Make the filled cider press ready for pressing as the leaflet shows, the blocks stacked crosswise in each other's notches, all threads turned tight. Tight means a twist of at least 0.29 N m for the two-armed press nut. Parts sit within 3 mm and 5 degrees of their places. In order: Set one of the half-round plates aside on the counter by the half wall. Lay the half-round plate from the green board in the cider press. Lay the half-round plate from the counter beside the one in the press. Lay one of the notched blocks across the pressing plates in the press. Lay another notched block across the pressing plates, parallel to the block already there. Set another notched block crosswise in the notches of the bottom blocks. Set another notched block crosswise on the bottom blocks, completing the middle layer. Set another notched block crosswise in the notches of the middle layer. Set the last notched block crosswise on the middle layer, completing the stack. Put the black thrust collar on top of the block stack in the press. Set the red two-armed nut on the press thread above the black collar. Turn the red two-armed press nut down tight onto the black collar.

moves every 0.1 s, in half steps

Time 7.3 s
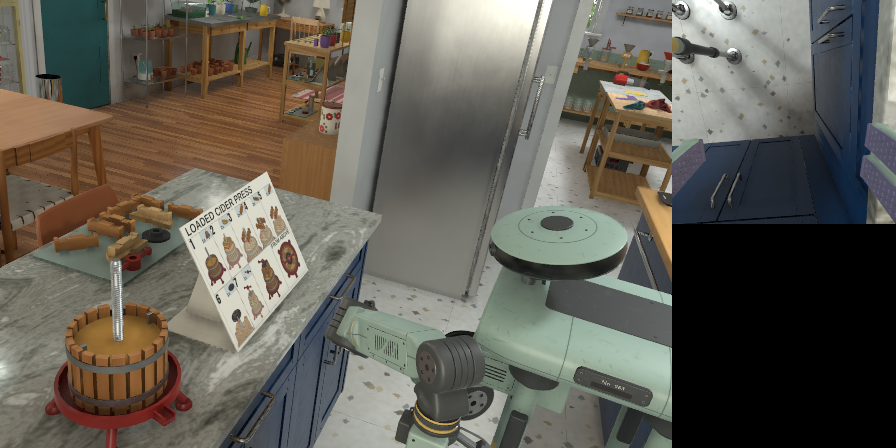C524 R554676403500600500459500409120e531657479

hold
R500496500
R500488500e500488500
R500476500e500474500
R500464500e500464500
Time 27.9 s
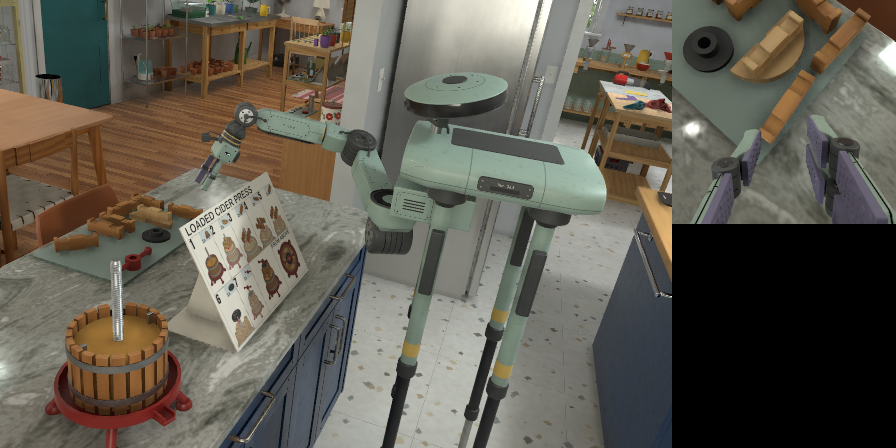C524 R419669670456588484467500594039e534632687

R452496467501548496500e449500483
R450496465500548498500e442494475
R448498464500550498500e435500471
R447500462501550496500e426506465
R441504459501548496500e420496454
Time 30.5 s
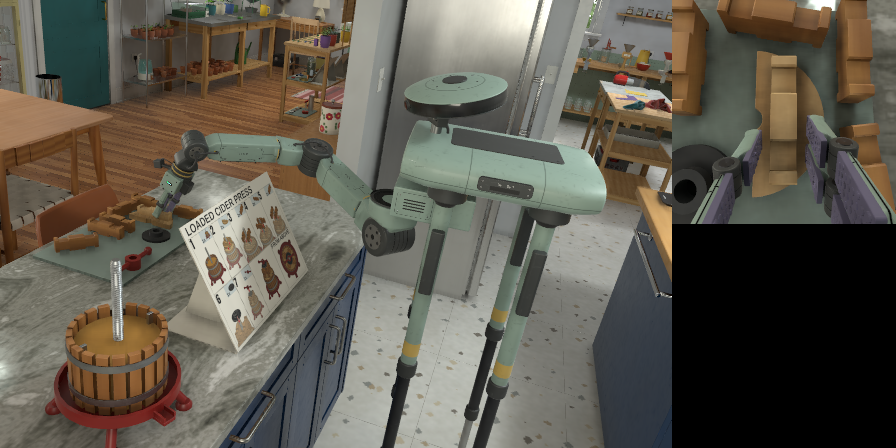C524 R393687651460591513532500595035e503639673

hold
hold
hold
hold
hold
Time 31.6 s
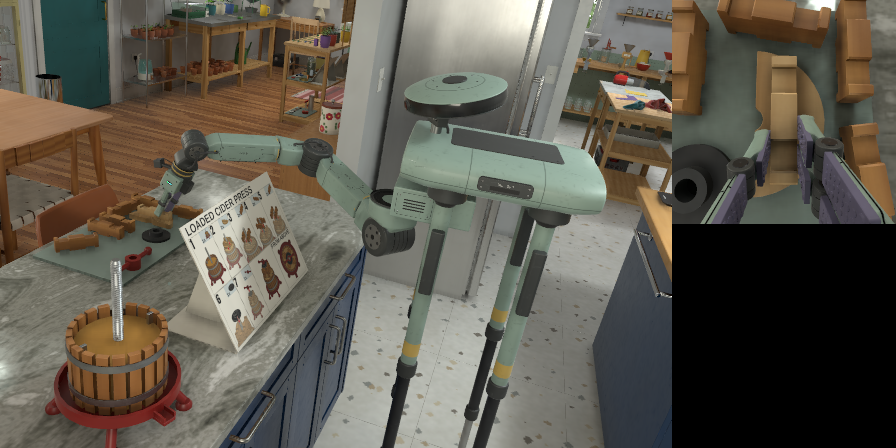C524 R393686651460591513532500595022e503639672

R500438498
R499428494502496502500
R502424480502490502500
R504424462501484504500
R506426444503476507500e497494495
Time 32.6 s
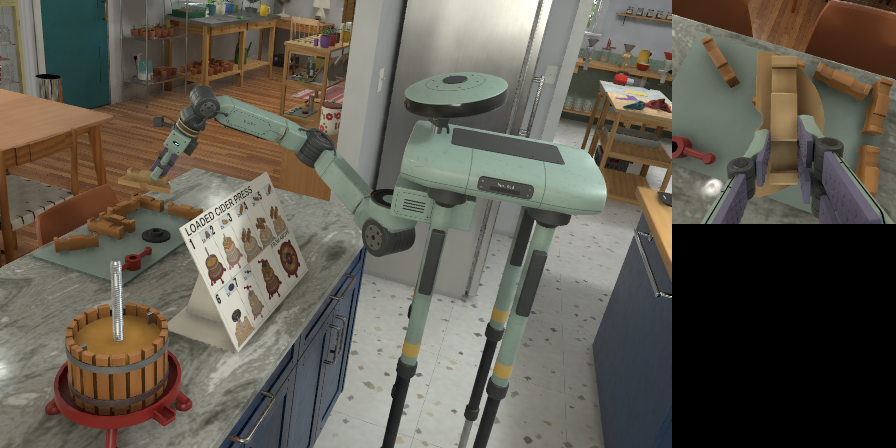C524 R396648629449586500499500600022e501630667

R505448450499484504500
R504458462499490504500
R502476480500494502500
hold
hold
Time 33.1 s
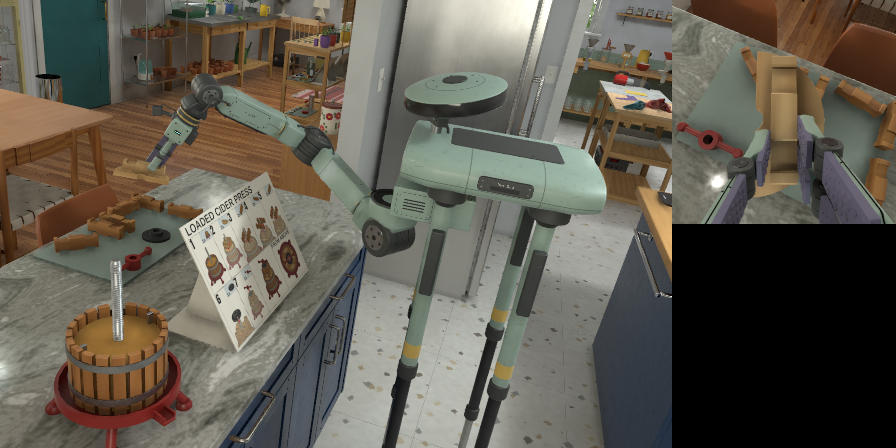C524 R396639620448585495490500599022e499627663

hold
B499502500
B497505500
B495511500
B492517500
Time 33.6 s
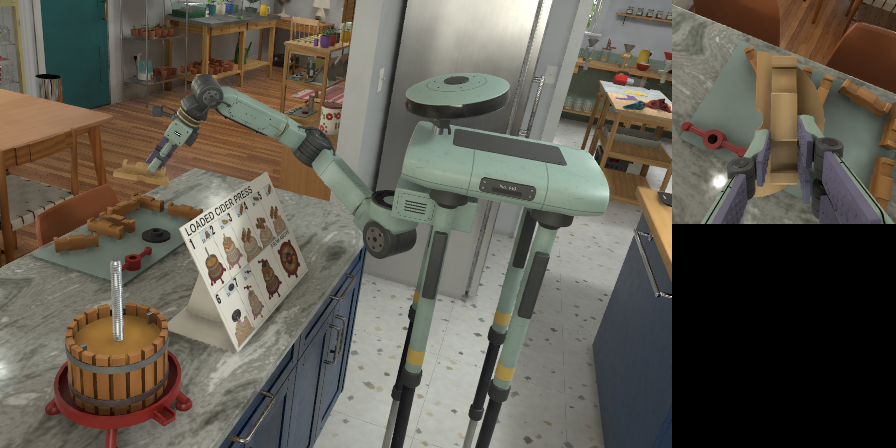C524 R397639617448585494490500599022e500627661

B490522500
B487527500
B486531500
B484535500
B482537500
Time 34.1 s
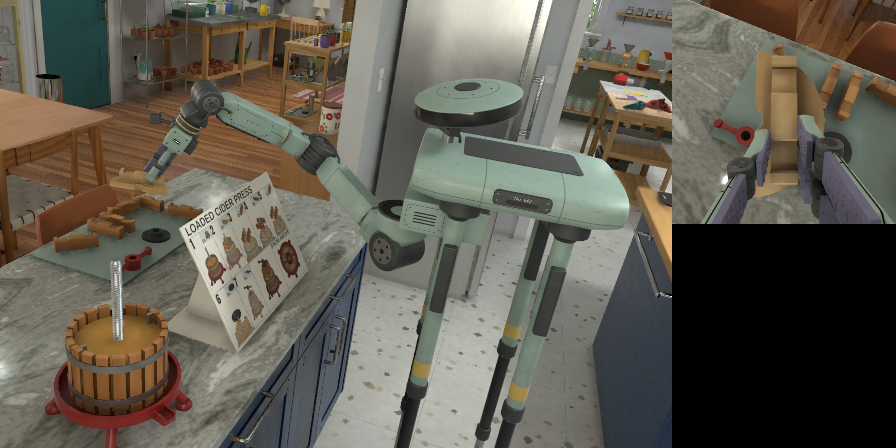C524 R401639600448585495490500599022e503627645

B480540500
B480542500
B480543500
B480543500
B481541500
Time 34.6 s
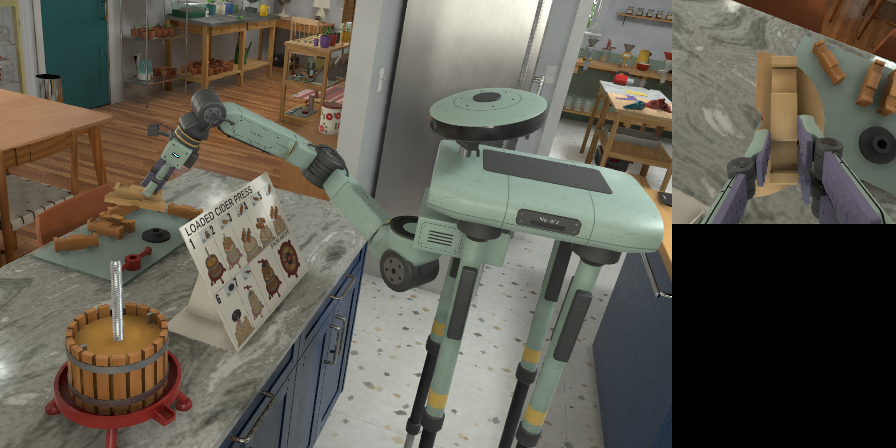C524 R407639575448585495490500599022e509627621

B481540500
B482537500
B484534500
B486531500
B488525500
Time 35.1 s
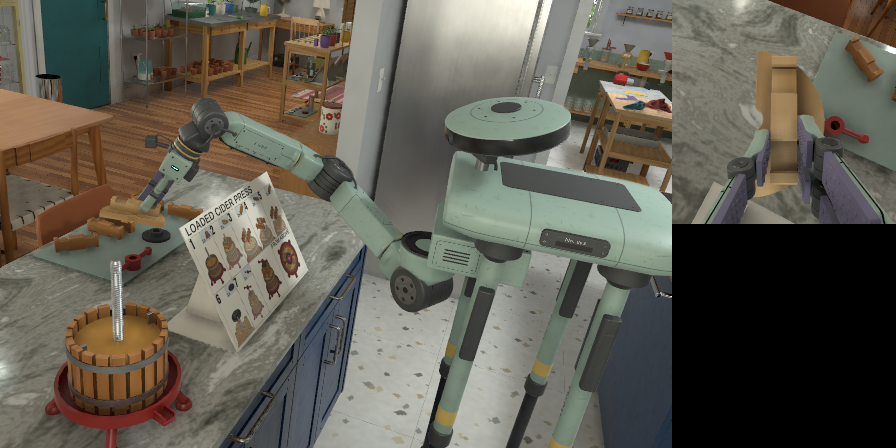C524 R411639555448585495490500599022e513627600

B490520500
B493515500
B496510500
hold
hold
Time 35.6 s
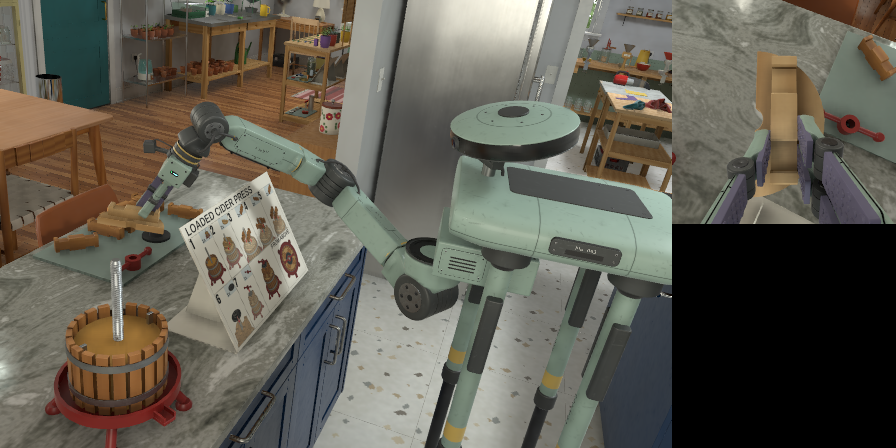C524 R412639549448585495490500599022e515627592

hold
R502490482500496500500e488506491
R503480458500490498500e476514480
R505480429500480498500
R506484409501474496500
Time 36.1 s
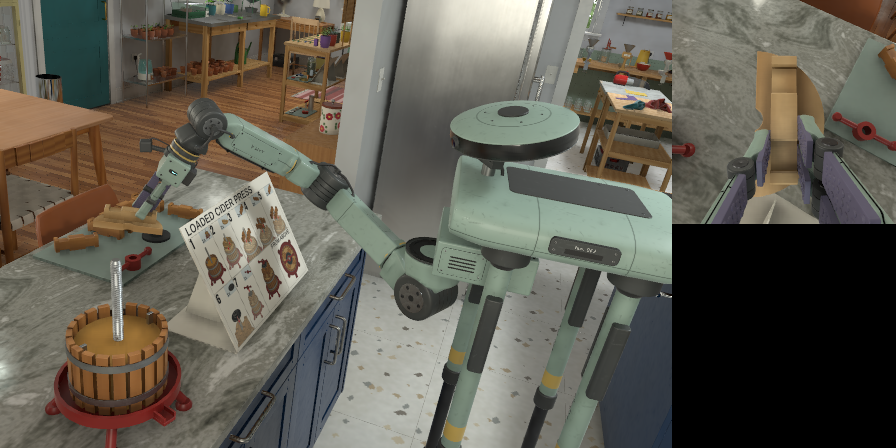C524 R413636538450586489479500598022e511629588

R507488401501468496500
R508492397501464496500
R509496404501464496500
R510498406503464497500
R509500410503464497500
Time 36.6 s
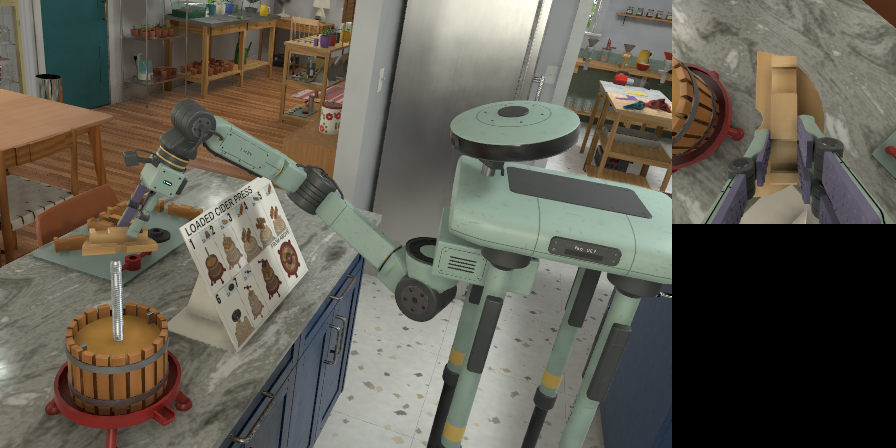C524 R416634512459588476449500586022e503627575

R510500406501464496500
R511500404501464496500
R512502400503464497500
R514506401504466499500
R516510399502470498500
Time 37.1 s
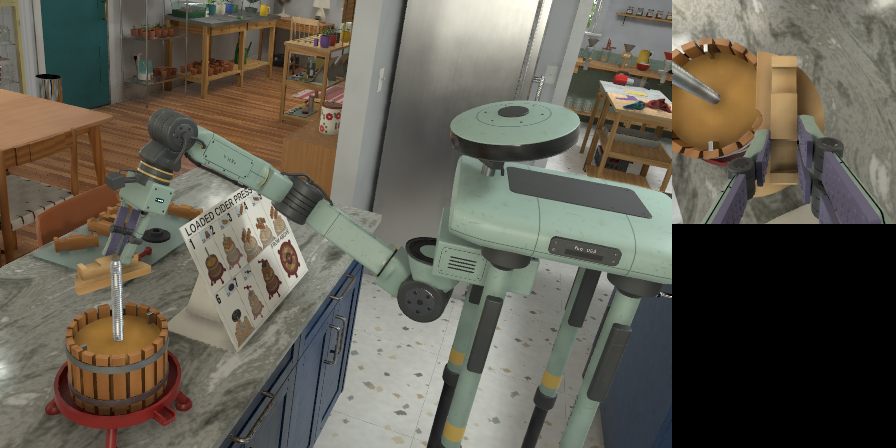C524 R419635485472590467424500565022e495627558

R515516411500476498500
R511524429500484500500
R508530455500492500500
R505530477e489522495
R502518492
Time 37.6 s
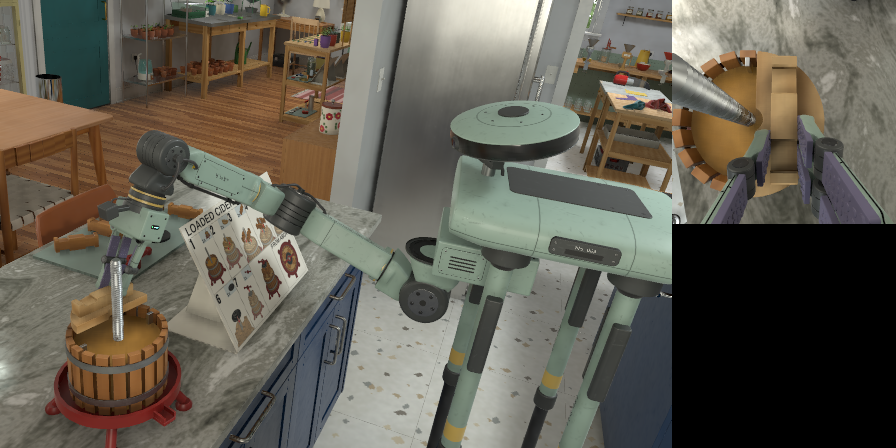C524 R421642472476591465418500557022e492630549

hold
hold
hold
R505502495
R508504490
R509504488502502500500
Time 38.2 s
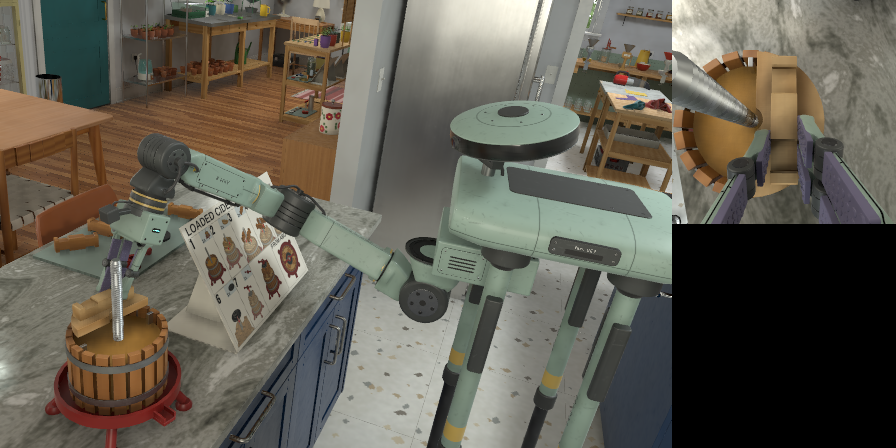C524 R422643471476591465418500557022e491631549

R508504490
R508508493
R502512498
R500518502
R500522500
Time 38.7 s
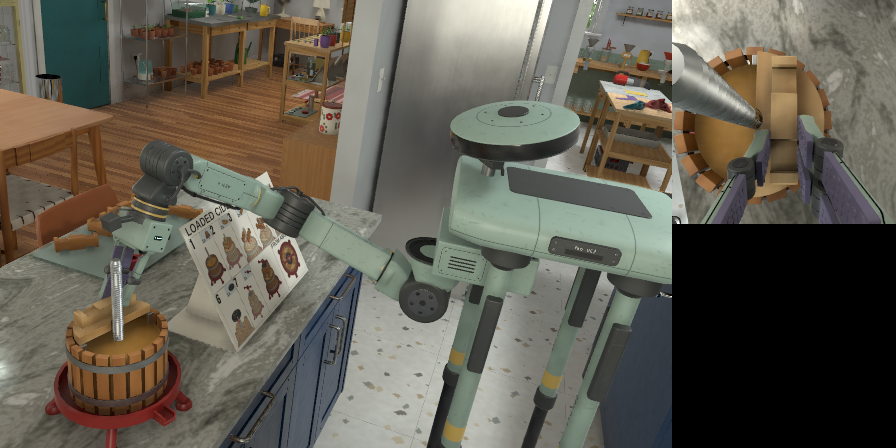C524 R423646469476591466418500557022e491633550

R500522498
R500518500
R500516500
R500512502
hold
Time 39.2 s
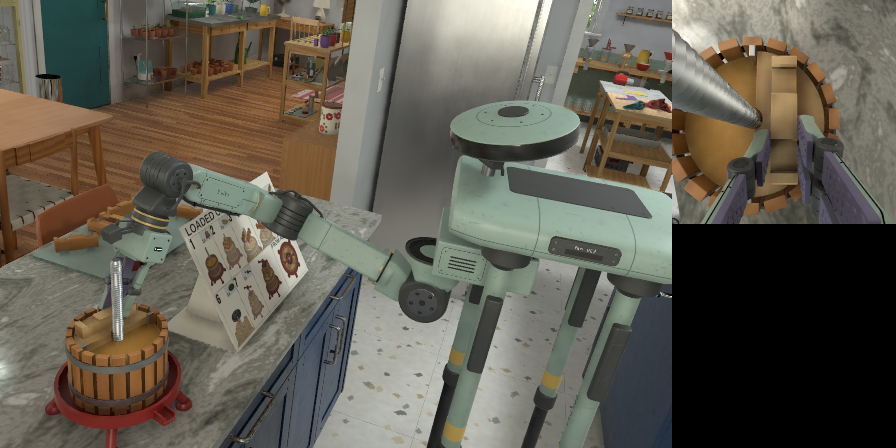C524 R423651469476591465418500557022e490635552

hold
hold
R500504500500500500510
hold
hold
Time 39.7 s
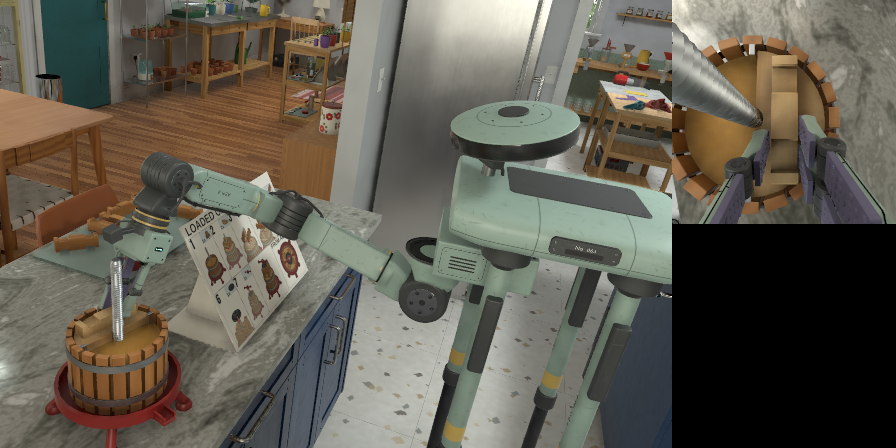C524 R424651469476591465418500557028e490636553

R498502500
hold
hold
hold
R505482507
R511464515
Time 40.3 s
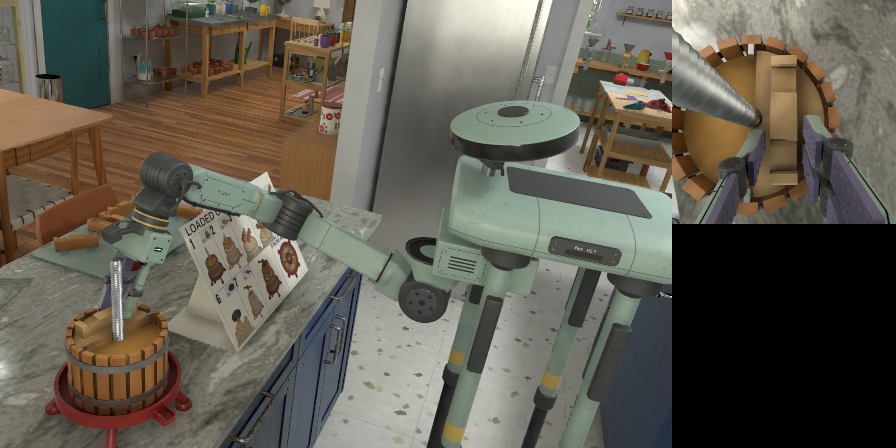C524 R424650470476591465418500557032e491635553

R514452521500502500500
R512452527500504500500
R506458548500510500500
R503468572500516500500
R499478590500522500500
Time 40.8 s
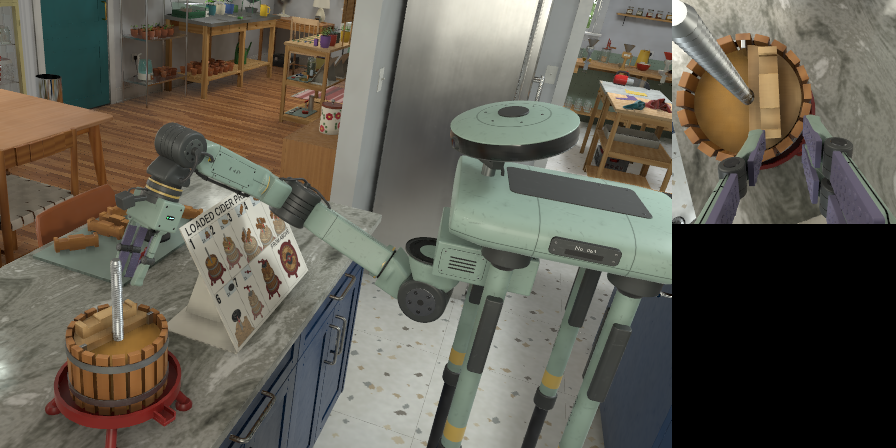C524 R426638481473590467422500563032e495629559

R496484603500528498500
R495490605500530498500
R497494608500532500500
R498496612500534500500
R498498612500534498500e533502556
